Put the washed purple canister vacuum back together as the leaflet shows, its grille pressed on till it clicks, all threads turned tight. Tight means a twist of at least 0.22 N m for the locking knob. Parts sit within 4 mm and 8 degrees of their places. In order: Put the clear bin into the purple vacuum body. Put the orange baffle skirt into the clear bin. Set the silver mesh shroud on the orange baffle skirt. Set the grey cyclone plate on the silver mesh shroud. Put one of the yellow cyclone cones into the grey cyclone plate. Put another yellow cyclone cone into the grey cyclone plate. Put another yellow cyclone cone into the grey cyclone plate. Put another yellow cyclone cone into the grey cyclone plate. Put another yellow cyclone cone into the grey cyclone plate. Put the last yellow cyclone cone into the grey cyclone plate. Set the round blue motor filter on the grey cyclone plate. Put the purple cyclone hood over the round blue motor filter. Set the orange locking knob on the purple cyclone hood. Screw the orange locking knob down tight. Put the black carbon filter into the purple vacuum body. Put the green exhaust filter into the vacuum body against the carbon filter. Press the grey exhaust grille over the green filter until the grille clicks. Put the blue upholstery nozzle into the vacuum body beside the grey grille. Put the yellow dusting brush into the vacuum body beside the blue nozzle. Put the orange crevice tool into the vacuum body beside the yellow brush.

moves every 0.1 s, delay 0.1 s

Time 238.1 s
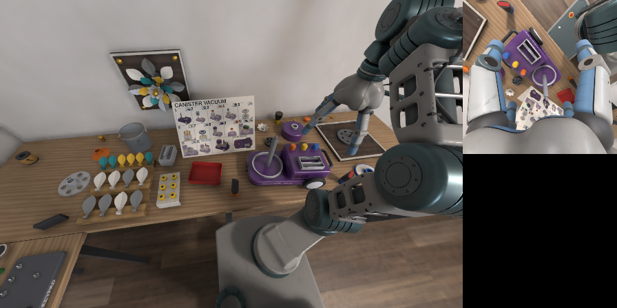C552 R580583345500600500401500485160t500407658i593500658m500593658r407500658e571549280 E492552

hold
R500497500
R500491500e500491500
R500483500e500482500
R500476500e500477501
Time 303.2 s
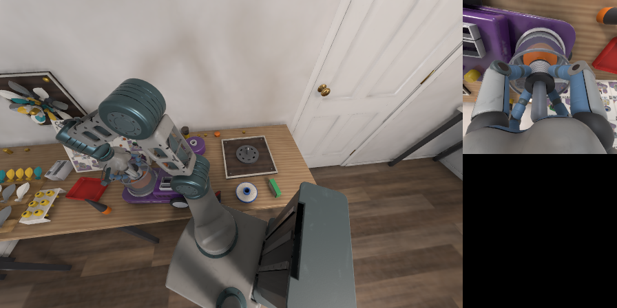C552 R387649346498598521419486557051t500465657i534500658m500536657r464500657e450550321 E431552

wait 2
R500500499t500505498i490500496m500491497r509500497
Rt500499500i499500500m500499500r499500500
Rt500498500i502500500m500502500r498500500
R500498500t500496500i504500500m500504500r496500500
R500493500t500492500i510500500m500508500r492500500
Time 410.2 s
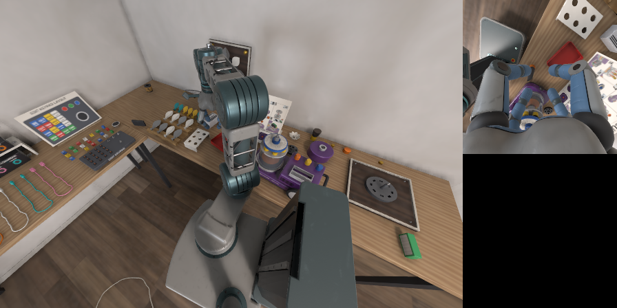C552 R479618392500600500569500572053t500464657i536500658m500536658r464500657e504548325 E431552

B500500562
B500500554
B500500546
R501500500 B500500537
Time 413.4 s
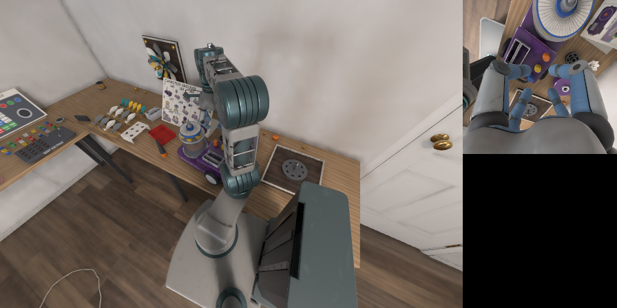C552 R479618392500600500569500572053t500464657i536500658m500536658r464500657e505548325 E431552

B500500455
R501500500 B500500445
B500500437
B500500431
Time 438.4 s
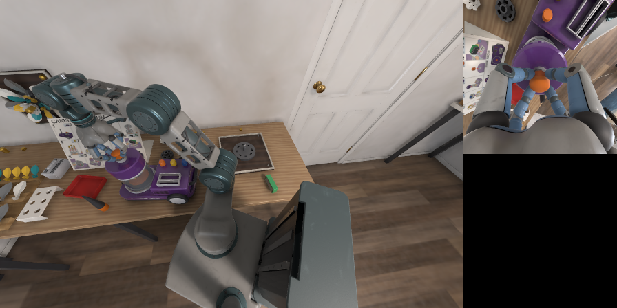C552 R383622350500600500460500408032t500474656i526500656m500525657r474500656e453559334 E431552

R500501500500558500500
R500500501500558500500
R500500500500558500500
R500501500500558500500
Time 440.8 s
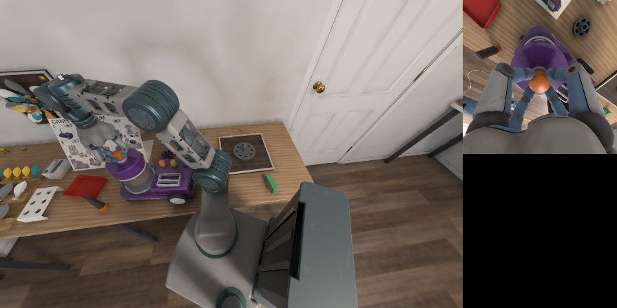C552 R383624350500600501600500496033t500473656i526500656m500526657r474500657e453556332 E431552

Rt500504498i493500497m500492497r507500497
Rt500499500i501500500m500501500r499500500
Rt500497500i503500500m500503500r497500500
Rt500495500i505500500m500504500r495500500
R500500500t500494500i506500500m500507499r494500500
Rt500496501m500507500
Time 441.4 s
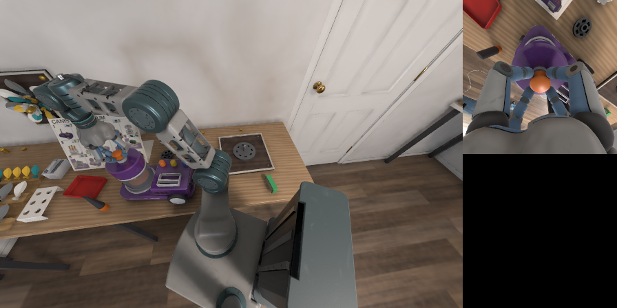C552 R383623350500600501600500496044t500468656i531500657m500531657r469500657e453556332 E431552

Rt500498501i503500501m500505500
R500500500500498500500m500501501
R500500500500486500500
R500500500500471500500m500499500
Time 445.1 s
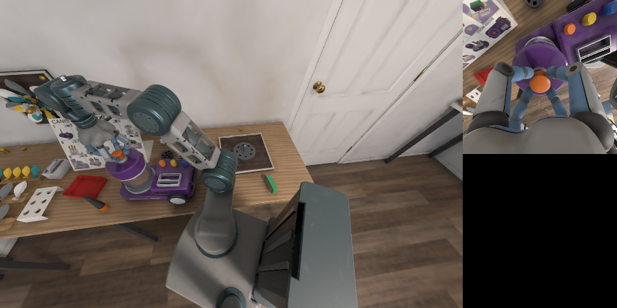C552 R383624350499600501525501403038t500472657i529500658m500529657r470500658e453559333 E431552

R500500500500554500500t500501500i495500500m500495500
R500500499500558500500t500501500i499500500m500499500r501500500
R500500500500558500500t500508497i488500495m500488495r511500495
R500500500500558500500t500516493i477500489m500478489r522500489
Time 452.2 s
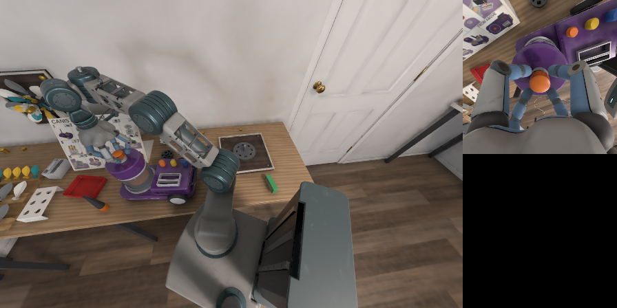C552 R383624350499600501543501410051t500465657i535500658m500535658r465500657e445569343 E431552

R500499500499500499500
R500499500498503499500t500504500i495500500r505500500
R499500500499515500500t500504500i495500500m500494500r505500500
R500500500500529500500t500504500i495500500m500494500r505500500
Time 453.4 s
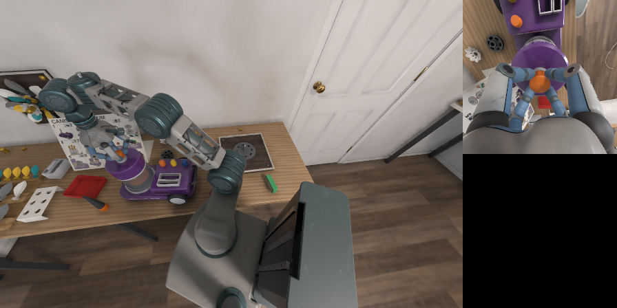C552 R383625350500600500411500454031t500474656i525500657m500524657r476500657e452568338 E431552

R500498500501550500500
R500498499501542500500e504503488
R500498499500539500500
R500498499500545500500
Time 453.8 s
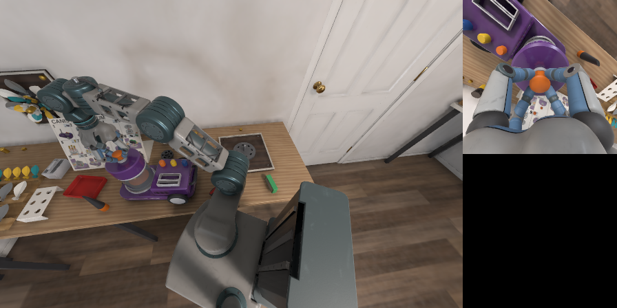C552 R383625350499600500403499523031t500475656i525500657m500524657r476500657e453568334 E431552

R500498499500552500500
R500498499500557500500e498493498
R500498499500558500500
R500498499500558500500
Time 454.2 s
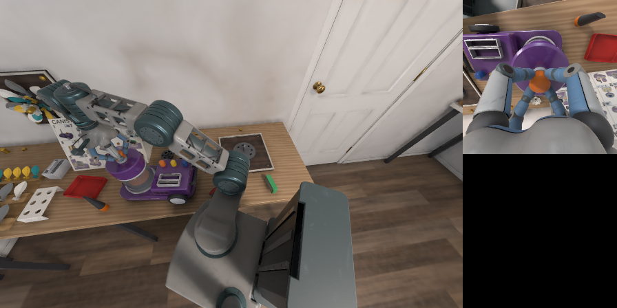C552 R383627350500600500446500584031t500474656i525500657m500524657r476500657e453569332 E431552

R500498499500558500500
R499498499500558500500
R499498499500558500500
R499498500500558500500
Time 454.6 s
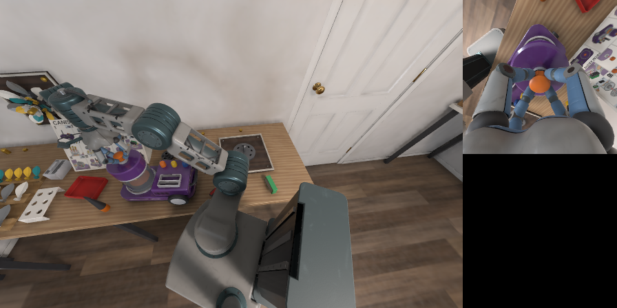C552 R383627350500600500528500596031t500475656i525500657m500524657r476500657e449571330 E431552

R499498500500558499500
R499498500500558500500
R499498500500557500500
R499498500500550500500
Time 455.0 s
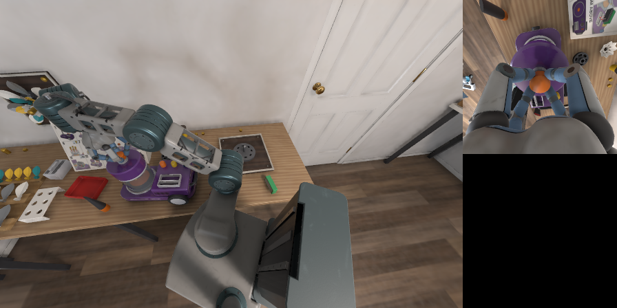C552 R383627350500600500590500543031t500475656i525500657m500524657r476500657e444571329 E431552

R499498500500539500500
R499498500500523500500
hold
R499498500500501500500
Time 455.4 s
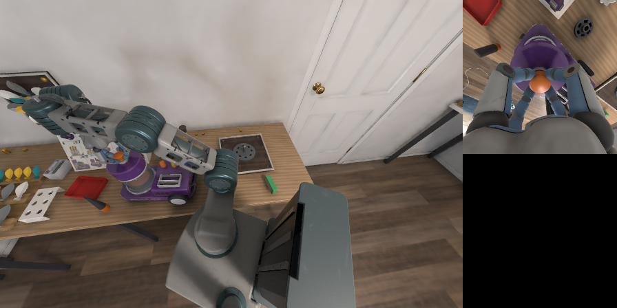C552 R383627350500600500600499496031t500475656i525500657m500524657r476500657e441571328 E431552

hold
Rt500513494i477500488m499476488r522500488
Rt500505498i491500496m500491496r509500496
Rt500499500i501500500m500501500r499500500
Rt500497500i503500500m500503500r497500500
Rt500495500i504500500m500504500r495500500
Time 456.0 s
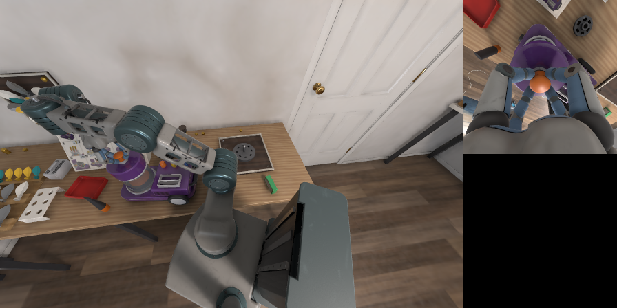C552 R383627350501600500600499496036t500472656i528500657m500527658r473500657e441570328 E431552

Rt500493501i507500500m500508500r492500500
Rt500495501m500508499
Rm500505500
R500500500500498500500t500499500
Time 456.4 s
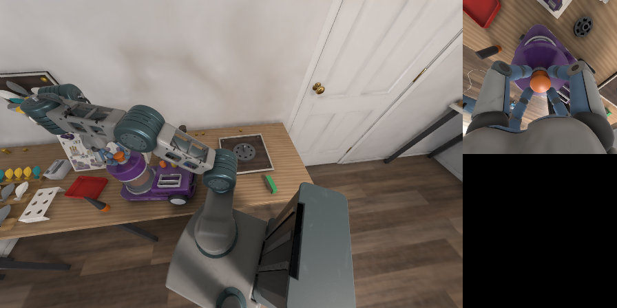C552 R383627350500600500600500496049t500466657i534500657m500535657r466500657e441570328 E431552

R500500500500487500500
R501500500500473500500m500499500
R501500500500459500500
R500500500500448500500
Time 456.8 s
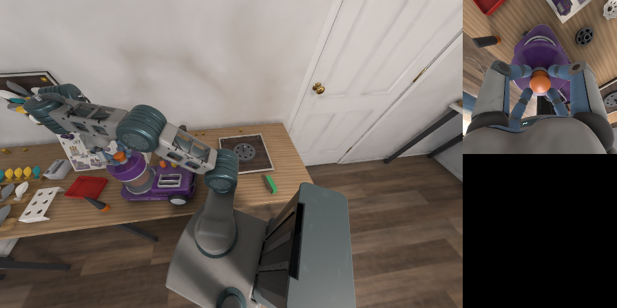C552 R383627350501600500595499531050t500466657i535500657m500535657r465500657e443570329 E431552

R500500500500443500500
R500499501500443500500
R500499500500443500500
R500500500499442500500
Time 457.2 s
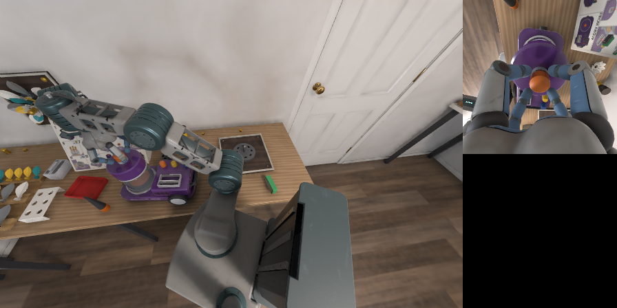C552 R383627350501600501540499592050t500466657i535500657m500534657r465500657e448569330 E431552

R500500500499442501500
R500499501499443501500
R500499501500443500500
R500499500500442500500
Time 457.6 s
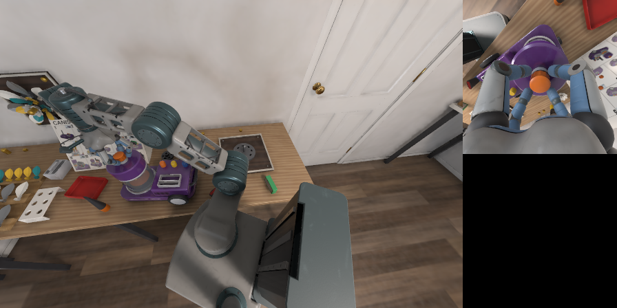C552 R383627350500600501458499591050t500466657i535500657m500534657r465500657e452568332 E431552

R499499500499442500500
R500499501499443500500
R499499500500443500500
R500500500500443500500
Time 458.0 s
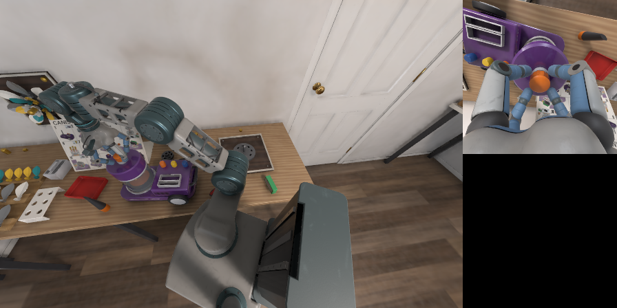C552 R383627350500600500404500528050t500466657i535500657m500534657r465500657e453569334 E431552

R501500500500442500500
R501501501500442500500e503485499
R500501500500442500500e503483495
R500500498500442500500
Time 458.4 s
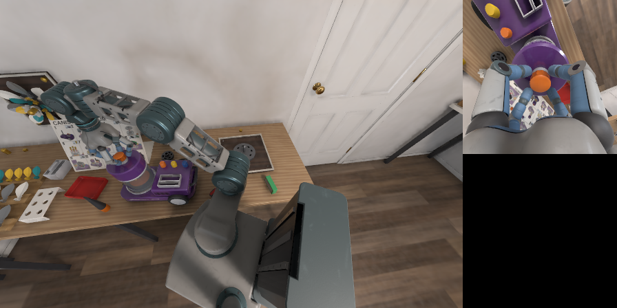C552 R383627350499600500415499447050t500466657i535500657m500534657r465500657e454567335 E431552

R500500500500442500500
R500499501500442500500
R500500500500442500500
R500500500500444500500
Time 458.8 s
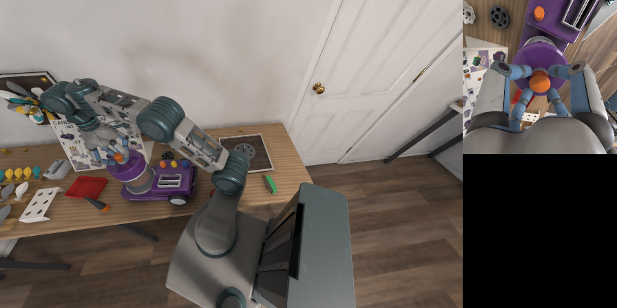C552 R383627350500600499484500401050t500466657i535500657m500534657r465500657e452569337 E431552

R500501500500451500500
R500500500500461500500
R500500499500477500500
R500500500
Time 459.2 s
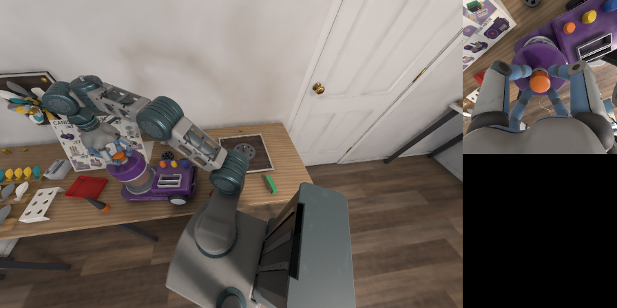C552 R383627350500600500540500408050t500466657i535500657m500534657r465500657e451570339 E431552

hold
hold
Rt500504500i495500500m500496500r504500500
Rm500495500
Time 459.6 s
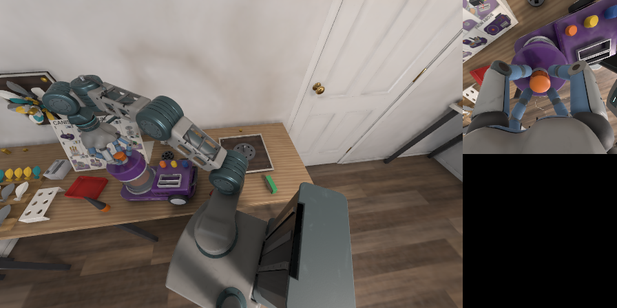C552 R383627350500600500541500409048t500467657i534500657m500534657r466500657e451570339 E431552

Rt500504500i495500500r504500500
Rt500504500i495500500m500495500r504500500
Rt500504500i495500500m500495500r504500500
Rt500504500i495500500m500495500r504500500
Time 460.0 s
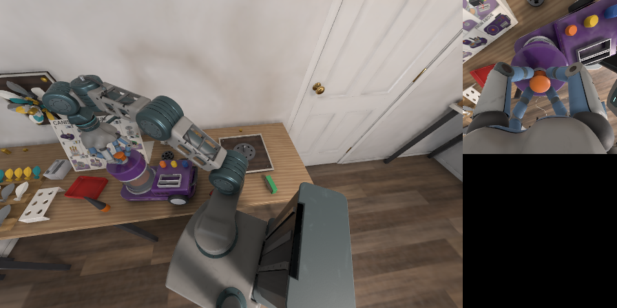C552 R383627350500600500540500409038t500472657i528500658m500529658r471500657e451570339 E431552

Rt500499500i500500499m500501500r504500500
Rt500506498i490500496m500490496r509500497
Rt500513494i479500490m500479490r520500491
Rt500516493i475500488m500476488r522500489
R500500500500501500500t500513494i478500490m500478490r520500490
R500500500500512500500m500479490
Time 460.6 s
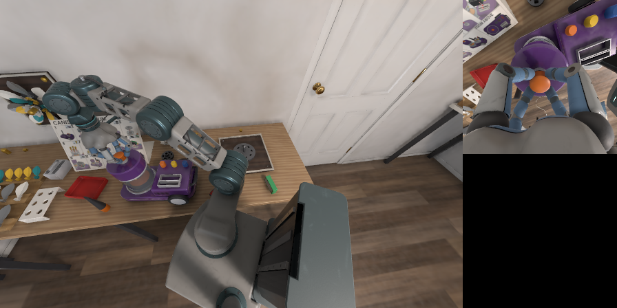C552 R383627350500600500540500408034t500474657i527500657m500527657r473500657e451570339 E431552

R500500500500526500500r519500491
R500500500500540500500
R500500500500549500500t500514494i476500488m500476488r522500489
R500500500500554500500t500516492i473500486m500473486r525500487
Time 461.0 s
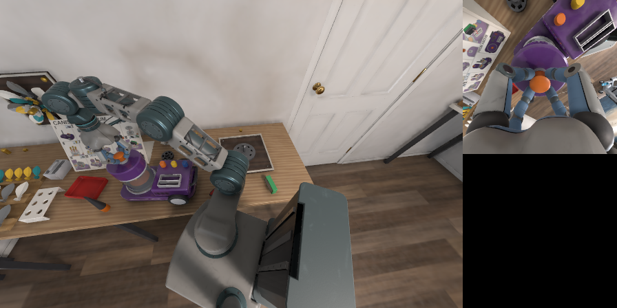C552 R383627350500600499488499401034t500474657i527500657m500527657r473500657e452570337 E431552

R500500499500555500500t500518491i470500484m500471484r528500485
R500500499501555500500
R500500500501555500500i471500484
R500499500500555500500
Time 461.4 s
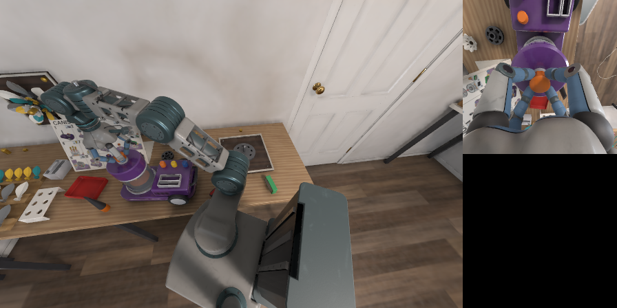C552 R383627350500600500420500440034t500474656i526500657m500527657r474500657e453568334 E431552

R499500500500555500500
R499500500500555500500
R500500500500556500500
R500500500500555500500
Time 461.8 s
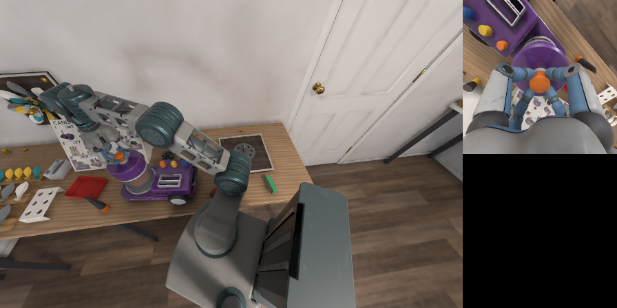C552 R383627350500600500401500517034t500474656i526500657m500527657r474500657e452571332 E431552

R500500500500555500500
R500500500501555500500
R500500500501555500500e509478508
R500500500500555500500
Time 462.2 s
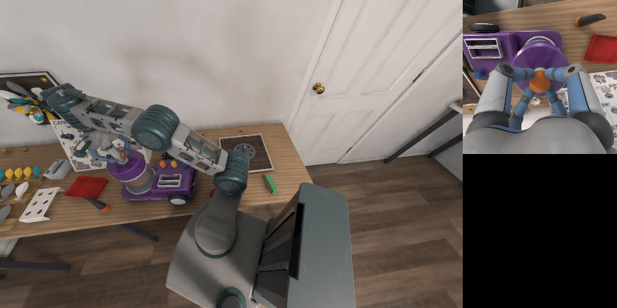C552 R383627350500600501440499580034t500474656i526500657m500526657r473500657e451569331 E431552

R500499500499560501500
R500499500499561500500
R500499500500555500500
R500500500500543500500
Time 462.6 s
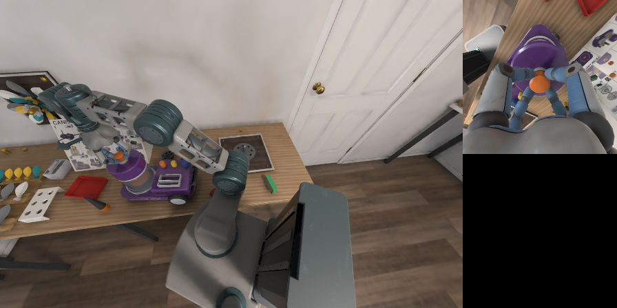C552 R383627350500600500520500598034t500474656i526500657m500526657r473500657e452570332 E431552

R500500500500530500500
R500499500500519500500
R500499500500513500500t500516493i474500487m501474487r525500487
R500499500500507500500t500512495i480500490m501480490r520500490
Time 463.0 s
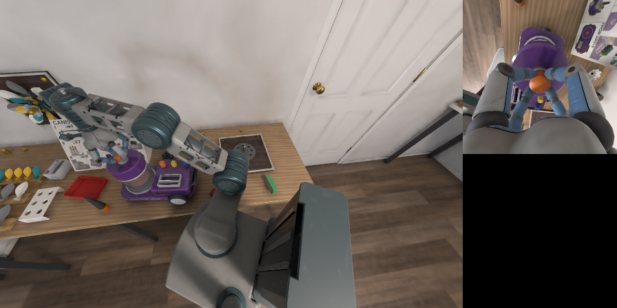C552 R383627350500600500551500586034t500474656i526500657m500526657r473500657e451570331 E431552

hold
Rm501479490
R500499500500500500500m501479490
hold
R500499500500504500500
R500499500500509500500
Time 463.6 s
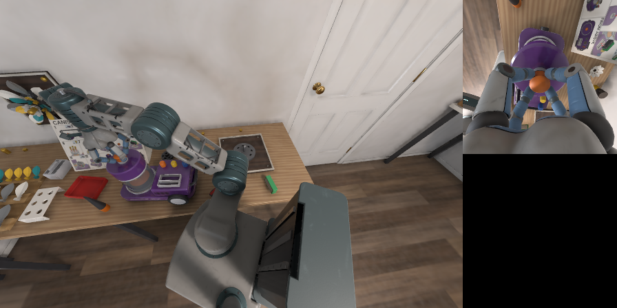C552 R383627350500600500554500584034t500474656i526500657m500527657r473500657e451570331 E431552

R500499500500515500500
R500499500500517500500
R500499500500516500500
R500499500500513500500
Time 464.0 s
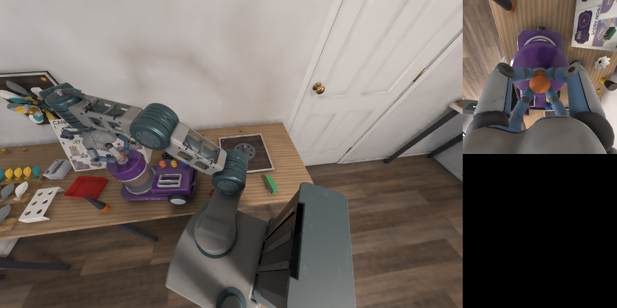C552 R383627350500600500570500571034t500474656i526500657m500527657r473500657e450570330 E431552

R500499500500508500500
hold
hold
R500499500500505500500
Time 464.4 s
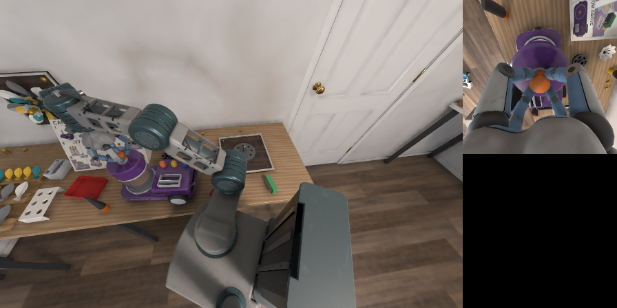C552 R383627350500600500577500564034t500474656i526500657m500527657r473500657e449570330 E431552

R500499500500510500500
R500499500500515500500
R500499500500517500500
R500499500500516500500
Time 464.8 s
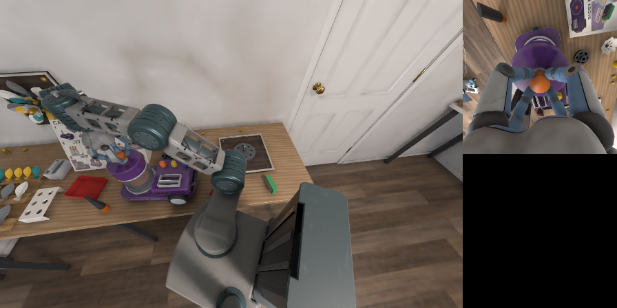C552 R383627350500600500586500551034t500474656i526500657m500527657r473500657e448571330 E431552

R500499500500513500500
R500499500500507500500
hold
hold
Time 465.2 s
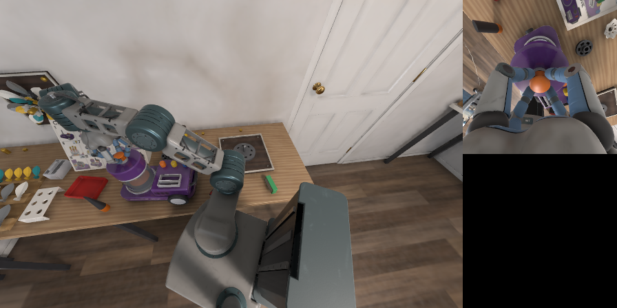C552 R383627350500600500593500537034t500474656i526500657m500527657r473500657e447571330 E431552

R500499500500505500500m501479491
R500499500500510500500
R500499500500515500500m501479491
R500499500500517500500m501479490
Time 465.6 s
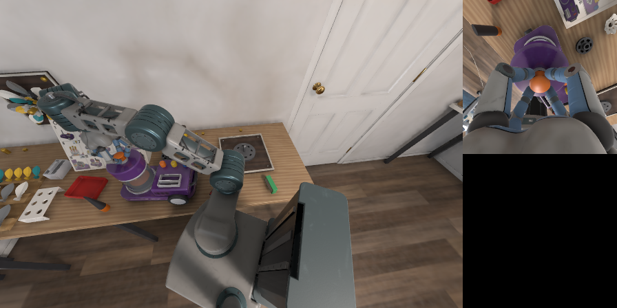C552 R383627350500600500596500528034t500474656i526500657m500527657r473500657e447571329 E431552

R500499500500516500500
R500499500500513500500
R500499500500507500500
Rm501479490
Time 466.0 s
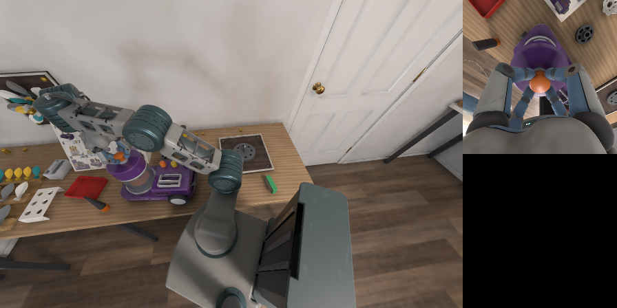C552 R383627350501600500600499507034t500474656i526500657m500527657r473500657e445571329 E431552

Rm501479490
Rm501479490
Rt500509497i484500494m501484493r516500493
Rt500503499i495500498m500494498r505500498
Rt500499500i501500500m500501500r499500500
Rt500497500i503500500m500503500r497500500
Rt500495500i505500500m500505500r495500500
Rt500494500i506500500m500506500r494500500
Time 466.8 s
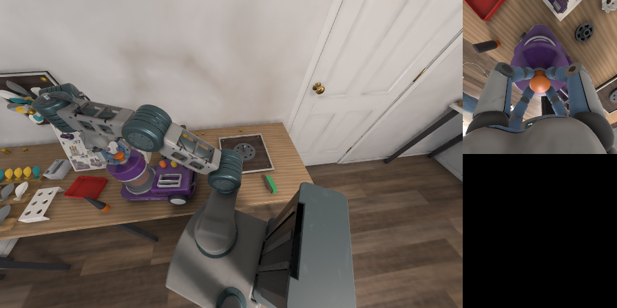C552 R383627350500600500600500507040t500471657i529500657m500529658r470500657e445570329 E431552

Rr496500500
hold
R500500500500498500500m500501500
R500500500500487500500
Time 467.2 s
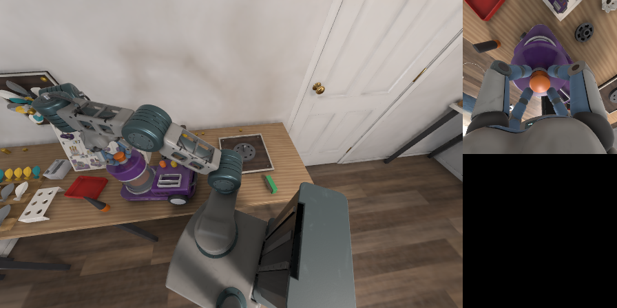C552 R383627350500600500600500507050t500466657i534500658m500535658r466500657e445570329 E431552

R500500500500472500500
R500500500500458500500
R500500500500448500500
R500500500500444500500
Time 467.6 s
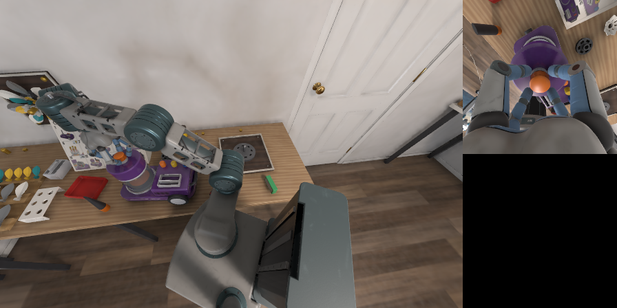C552 R383627350501600500586499551050t500465657i534500658m500535658r466500657e448570330 E431552

R501499500500443500500
R500499500499443500500
R500499500499443500500
R500500501499444500500
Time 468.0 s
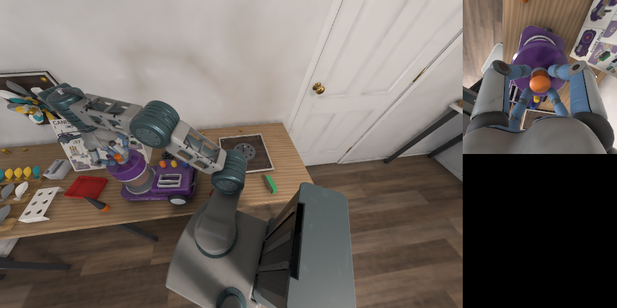C552 R383627350501600501519499598050t500465657i534500658m500535658r466500657e452568332 E431552

R500499500500444501500
R500499500500443501500
R499499500500443500500
R500500501500443499500
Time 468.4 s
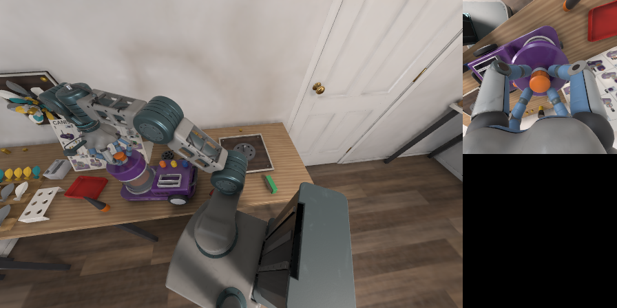C552 R383627350499600501440499580050t500465657i534500658m500535658r466500657e453566333 E431552

R499500500500443500500e500498501
R500500500500443500500
R501499500500443500500
R500500500500443500500
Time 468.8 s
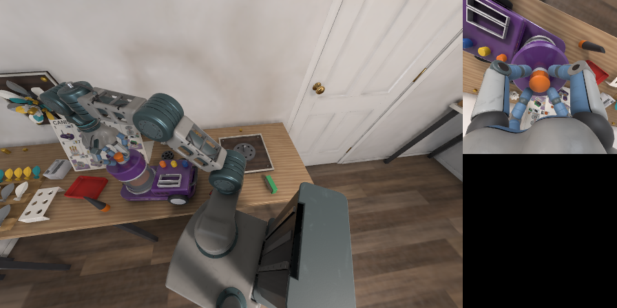C552 R383627350499600500400499510050t500465657i535500658m500535658r466500657e454564334 E431552

R500500500500443500500
R500500500500443500500
R500500500500443499500
R500500500500443499500
